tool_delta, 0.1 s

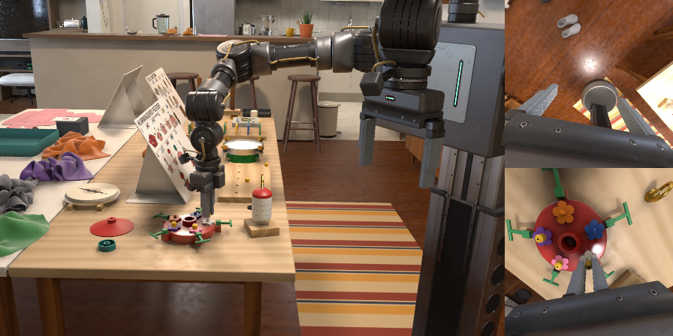R -111 531 1256, 0 100 0, 42 0 91, 13. L 216 228 717, 0 100 0, -52 0 85, 110. Base. Camera 597, 0 31 95, 100 -2 0

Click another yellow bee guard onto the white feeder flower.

R499499504500500500487 L500500500 B500500500
